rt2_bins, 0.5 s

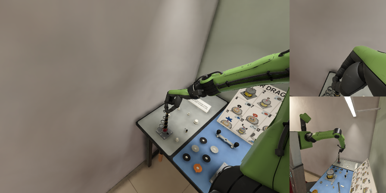R 459 -351 199, -10 49 -87, 98 19 0, 0, tips 15 39 123, 18 49 124, 7 45 63, -11 43 56. Base. Head -27 44. Camera 124 -64 710, 64 -32 -70, -46 -89 -2

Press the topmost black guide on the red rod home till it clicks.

0 128 128 129 128 128 131 185 128 115 129 126 151 128 128 127 134 128 126 135 128 128 128 128 128
